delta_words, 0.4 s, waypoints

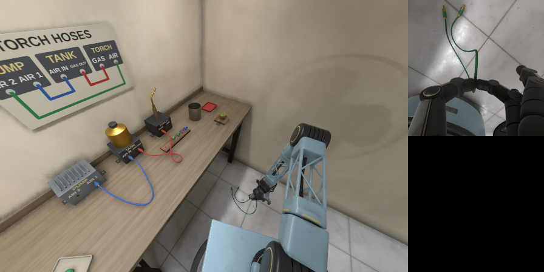R 437 1171 429, -1 100 0, 100 1 -1, 0, tips 0 -12 159, 30 95 176, 0 8 161, -30 94 176. Base. Head 15 45. Camera 1414, 0 71 71, 100 0 0

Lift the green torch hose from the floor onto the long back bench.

R left 1 up 3 away 3 tipaway 0t500513492i500499500m500480487r500500500 B500500500
